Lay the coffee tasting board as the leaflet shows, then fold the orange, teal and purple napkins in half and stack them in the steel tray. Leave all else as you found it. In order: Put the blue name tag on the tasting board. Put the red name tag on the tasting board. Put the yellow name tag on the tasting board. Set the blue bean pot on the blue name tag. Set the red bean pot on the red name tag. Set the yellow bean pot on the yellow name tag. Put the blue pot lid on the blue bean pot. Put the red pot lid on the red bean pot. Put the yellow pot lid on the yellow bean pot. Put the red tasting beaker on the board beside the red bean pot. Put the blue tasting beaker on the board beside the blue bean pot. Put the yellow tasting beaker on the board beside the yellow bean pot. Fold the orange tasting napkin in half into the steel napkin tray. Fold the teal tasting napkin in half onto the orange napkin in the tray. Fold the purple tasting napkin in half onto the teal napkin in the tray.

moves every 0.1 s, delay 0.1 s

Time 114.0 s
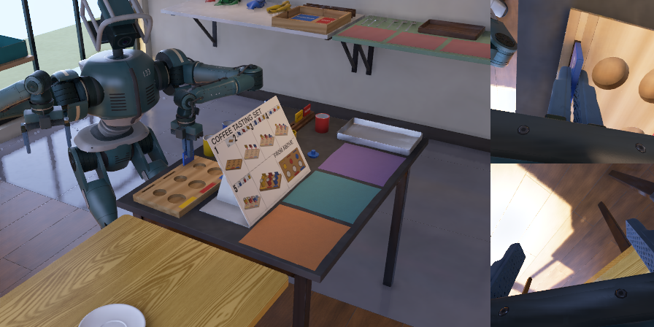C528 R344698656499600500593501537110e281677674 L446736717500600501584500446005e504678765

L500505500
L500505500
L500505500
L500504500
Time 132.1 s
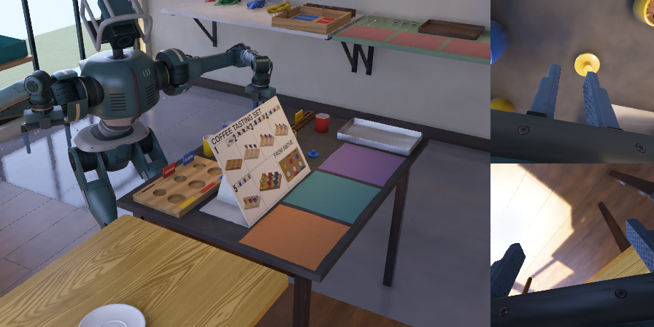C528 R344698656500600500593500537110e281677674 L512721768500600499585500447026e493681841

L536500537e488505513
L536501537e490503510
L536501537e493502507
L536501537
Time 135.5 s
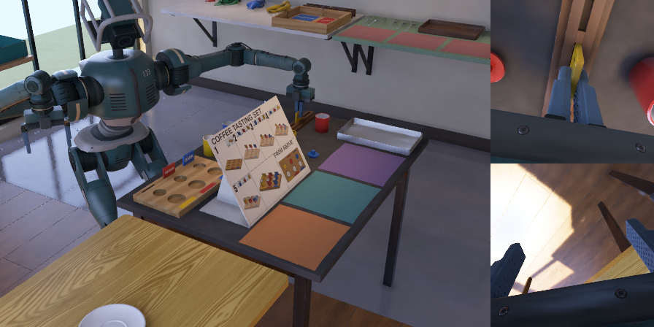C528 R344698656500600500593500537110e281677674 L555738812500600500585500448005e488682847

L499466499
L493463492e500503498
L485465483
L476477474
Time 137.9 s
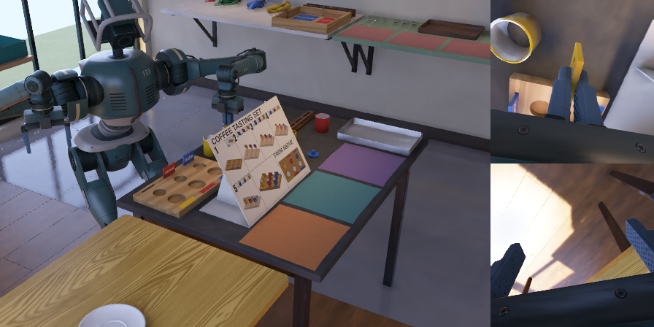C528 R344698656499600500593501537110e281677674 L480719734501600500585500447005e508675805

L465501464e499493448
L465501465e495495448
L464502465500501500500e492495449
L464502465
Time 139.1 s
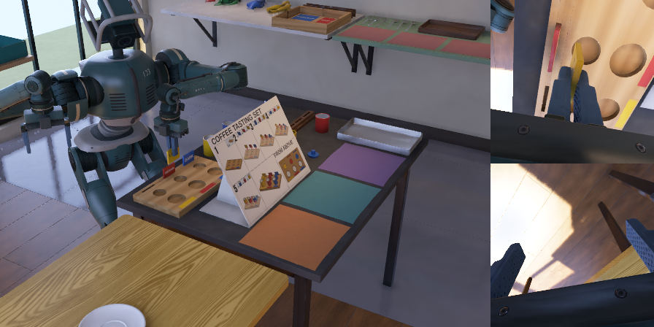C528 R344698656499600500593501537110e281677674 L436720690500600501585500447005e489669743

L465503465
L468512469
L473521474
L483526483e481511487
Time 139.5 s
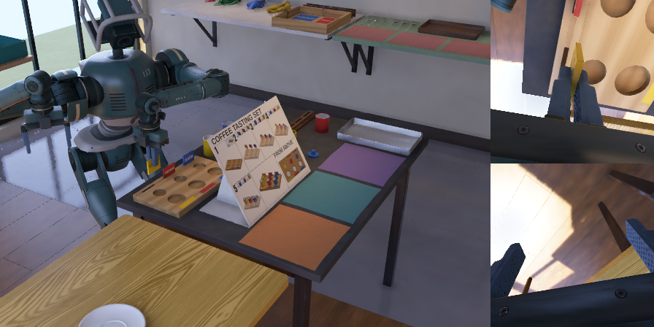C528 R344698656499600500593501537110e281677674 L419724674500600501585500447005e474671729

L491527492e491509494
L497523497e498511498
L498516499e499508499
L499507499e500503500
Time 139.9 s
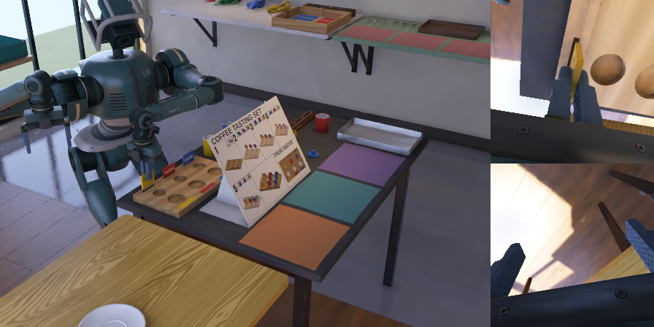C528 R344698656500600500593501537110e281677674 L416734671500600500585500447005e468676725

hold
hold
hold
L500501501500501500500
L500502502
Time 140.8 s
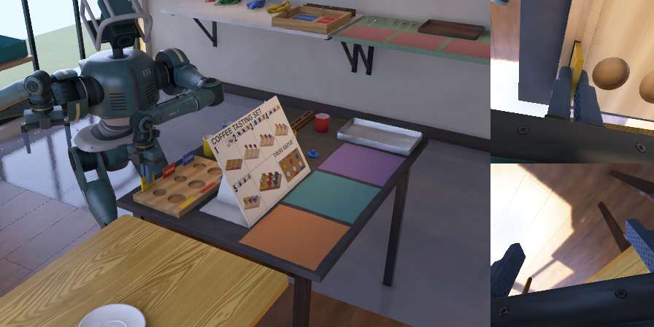C528 R344698656500600500593500537110e281677674 L415736671500600500584500446005e468677725

L500506500
L500505500
L500504500
L500504500
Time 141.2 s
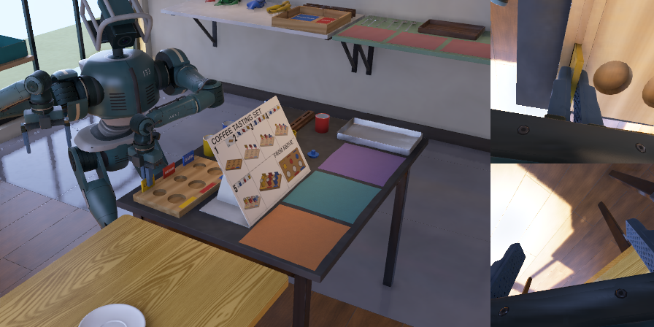C528 R344698656500600500593500537110e281677674 L415739671500600500584500446005e468679725

hold
hold
L500501500500500499521
L500500500
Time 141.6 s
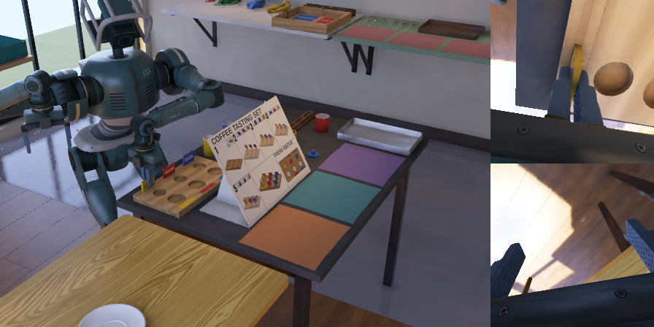C528 R344698656500600500593501537110e281677674 L415739671500600500584500446005e468679725

hold
hold
hold
hold
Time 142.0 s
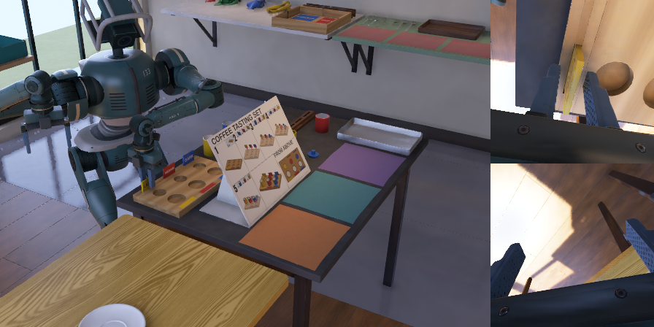C528 R344698656500600500593500537110e281677674 L415739671501600500584499446026e468679725

hold
L500491500500500501540
L500482500500500501540
L500472500500500500538
L502467503501500500500
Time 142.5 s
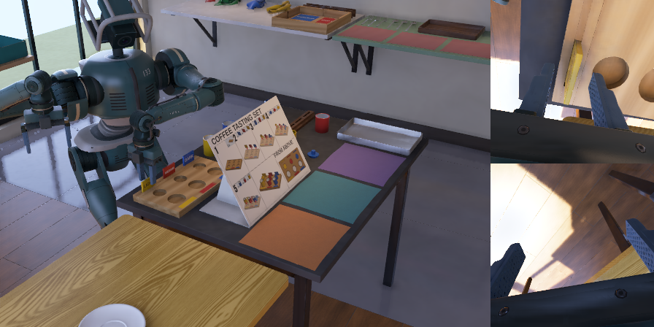C528 R344698656500600500593501537110e281677674 L415734671500600500584500446043e469677725

L512468512501498501500
L524475522500495501500e527484519
L532486529500492500500
L535495533500491500500
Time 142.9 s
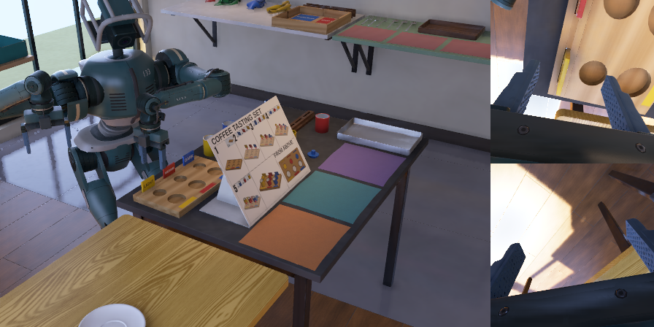C528 R344698656500600500593500537110e281677674 L422722678499600500587500450068e474671730

L537500534500492500500
L537500534501492500500
L537500534501492500500
L537500535501491500500e530499541
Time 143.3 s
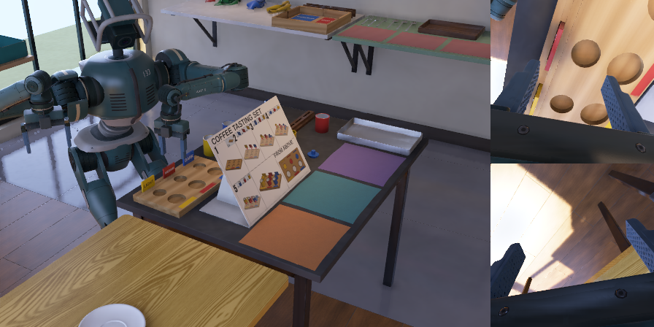C528 R344698656500600500593500537110e281677674 L438721692499600500592500461068e490670744

L537500535501491500500
L537500535501492500500
L537500534501492500500
L537500534500491500500
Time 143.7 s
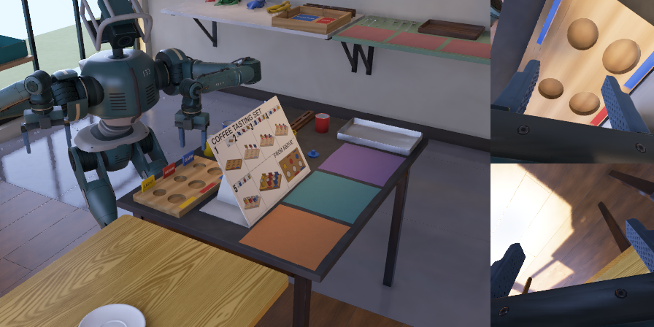C528 R344698656500600500593500537110e281677674 L452721705499600500596501472068e502671762

L537500534500492500500
L537500535501492500500
L535499535501492500500e506501551
L534499536501491500500
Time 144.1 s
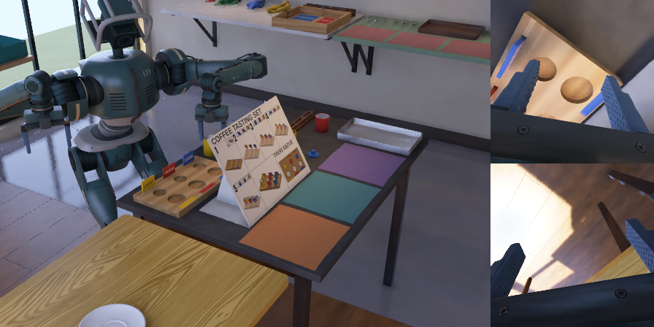C528 R344698656500600500593500537110e281677674 L470721722499600500599501485068e508673784

L533499537500491499500
L532500539500492499500
L530501540501492500500
L528500541501491500500
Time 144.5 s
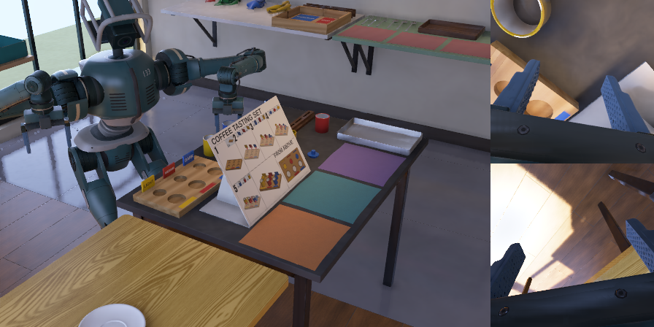C528 R344698656500600500593500537110e281677674 L484721738500600499600500498068e507675807

L526500543501492500500
L524500544500493500500
L522500544500493500500
L520500545501493500500
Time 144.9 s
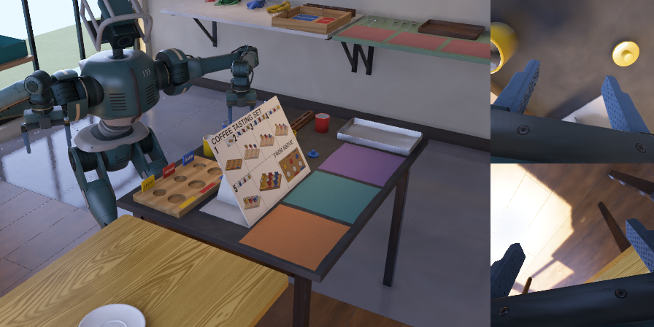C528 R344698656500600500593500537110e281677674 L495721757499600499600501510068e500679829

L519501546501493500500
L517501547500493500500e467510539
L515500548500493500500e466512536
L513500548501494500500e467512530
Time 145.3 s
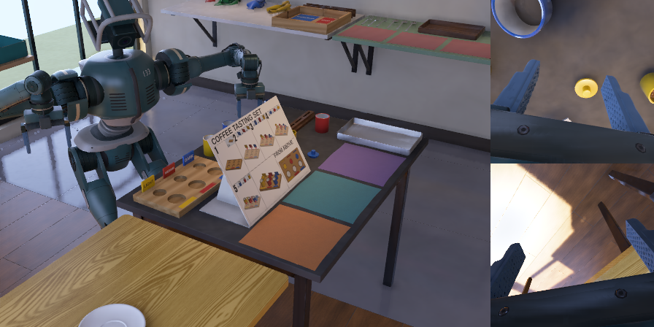C528 R344698656500600500593500537110e281677674 L502721774499600499598501519068e488682847

L512501548501494500500e465504528
L512501549500493500500e462494527
L512501549500493500500e461484525
Re499500501 L512500548501494499500e464484520
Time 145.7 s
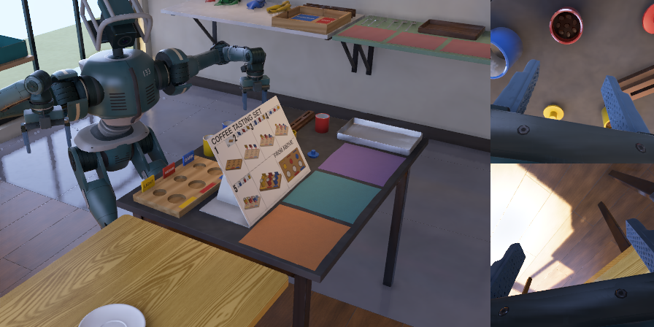C528 R344698656500600500593500537110e281677674 L508722798499600499596501530068e472684859

L513500548501494499500e469488514
L513501549500493500500e470487512
L512500549500493500500e474489509
L512500548500493500500
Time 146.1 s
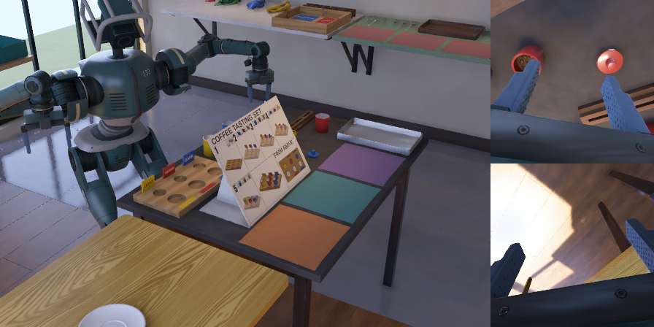C528 R344698656500600500593501537110e281677674 L513722818499600499592501539068e457678866

L512501548501494500500
L513502548501494500500
L514505546500493499500
L514509543500493499500
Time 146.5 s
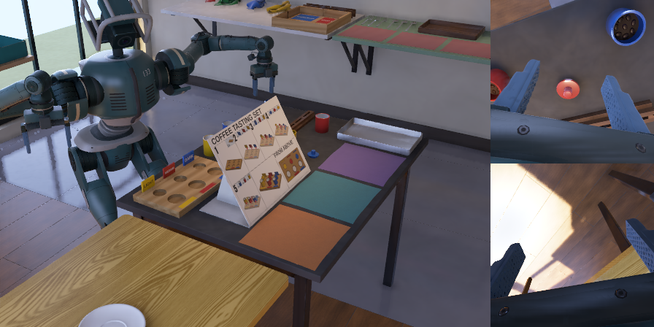C528 R344698656500600500593500537110e281677674 L518722839499600499588501547068e450676868

L514513534501495500500
L513515525501496500500
L510513516
L506509510500498500500
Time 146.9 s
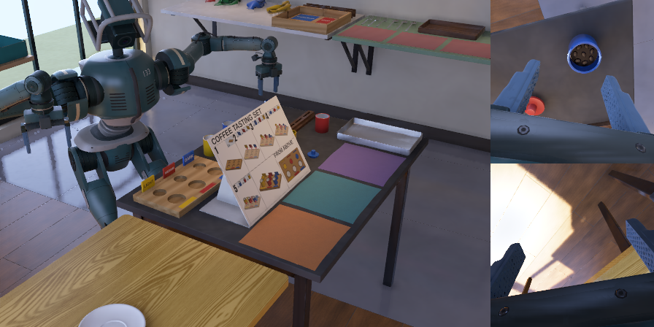C528 R344698656500600500593500537110e281677674 L524728853499600500585501553068e450677868

L503505504
L501502501
hold
hold
hold
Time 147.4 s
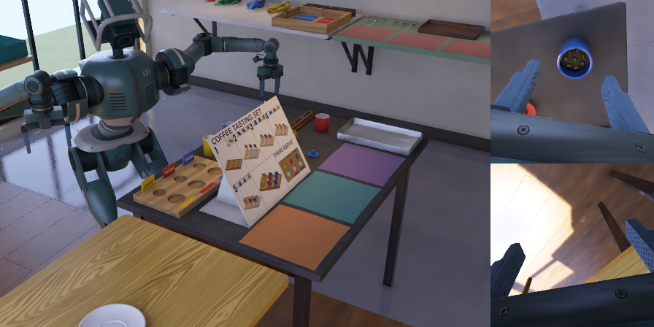C528 R344698656500600500593500537110e281677674 L525730854499600499584501554068e451677868

L500505500500500499495
L501511501e499506500
L501518501e502509500
L501522501501499500497
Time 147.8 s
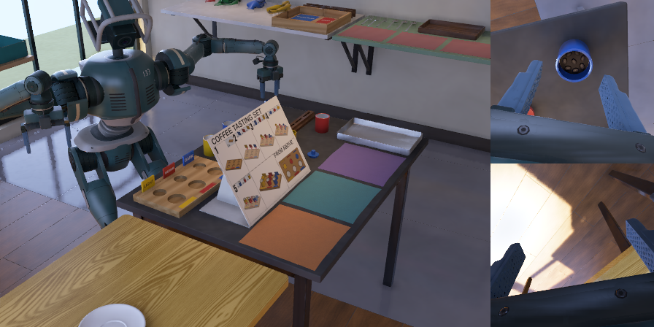C528 R344698656500600500593500537110e281677674 L525733855500600499584500554063e451678868

L501522501
L500519500
L500514500
L500510500
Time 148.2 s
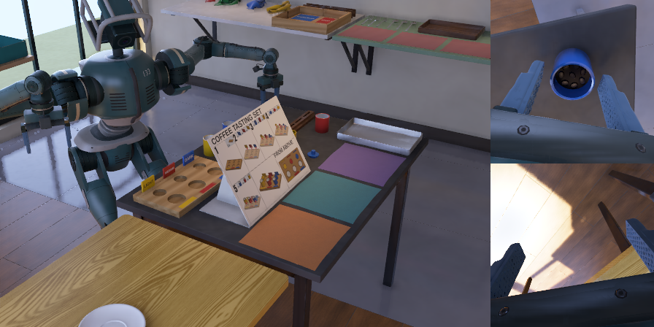C528 R344698656500600500593500537110e281677674 L526741855500600500583500555060e451681868

L500505500
hold
hold
L500500500500500500495
hold
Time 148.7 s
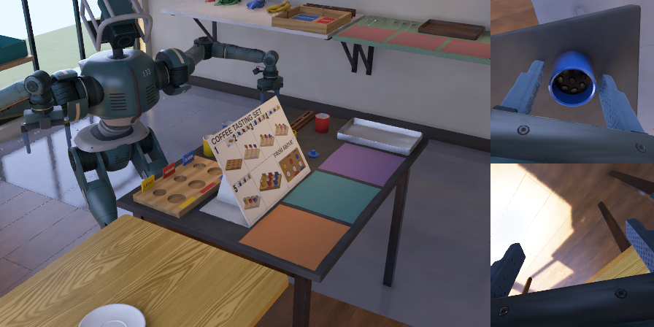C528 R344698656500600500593500537110e281677674 L526743855500600500583500555060e452681868

L500500500500500500495
L500500500500500500495
L500500500500500500495
L500500500500500500495
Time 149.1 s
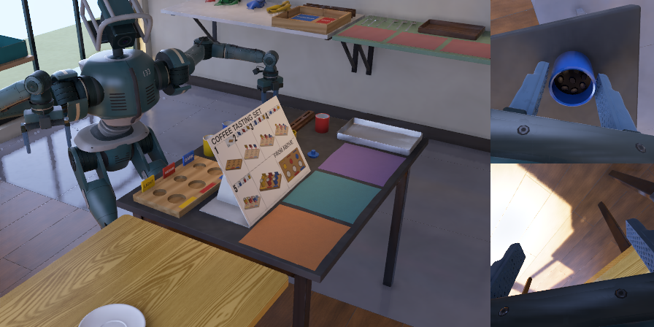C528 R344698656500600500593500537110e281677674 L526743855500600500583500555050e452681868

L500500500500500500495
L500500500500500500495
hold
hold
L500500500500500500495
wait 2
L500491500
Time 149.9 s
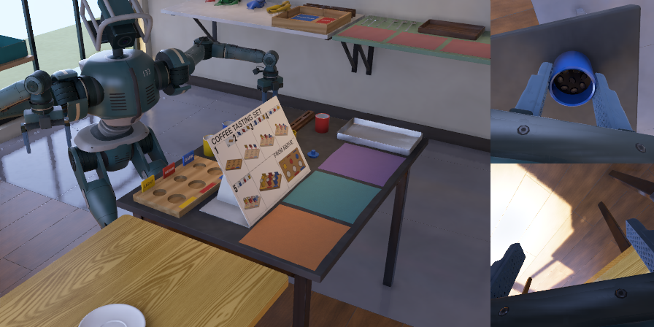C528 R344698656500600500593500537110e281677674 L526743855500600500583500555043e452681868

L500482500
L500472500
L500466498
L498461491e499494500
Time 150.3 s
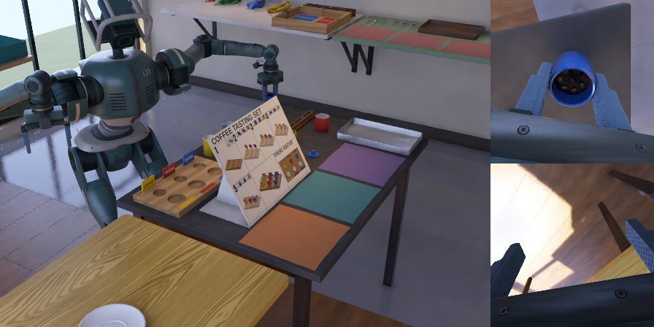C528 R344698656500600500593501537110e281677674 L526736855500600500583500555043e451679868

L495462481
L491475468
L489489457
L488497452
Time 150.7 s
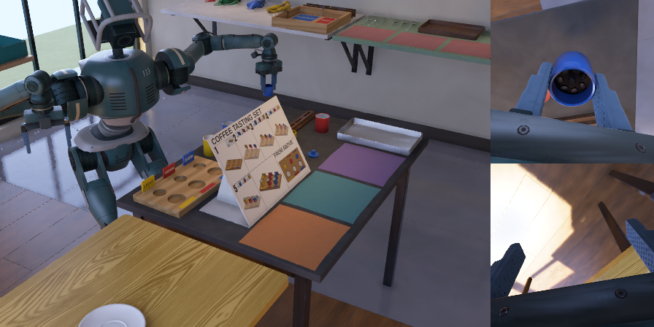C528 R344698656500600500593501537110e281677674 L523722844501600501583499555043e451676868

L488499451
L488500452
L488500452e517502494
L488500452e521503492
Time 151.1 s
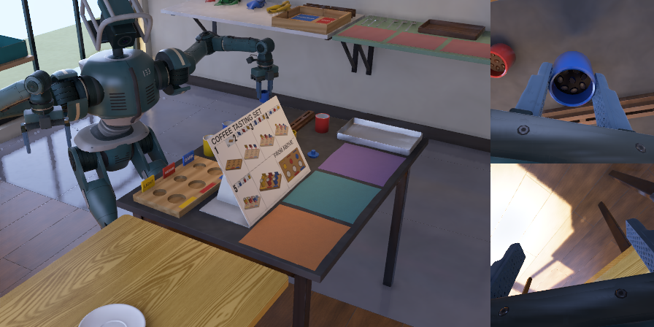C528 R344698656499600500593501537110e281677674 L518721824500600501583499555043e455675867

L488500451e523503491
L488500451
L488500452
L488499452
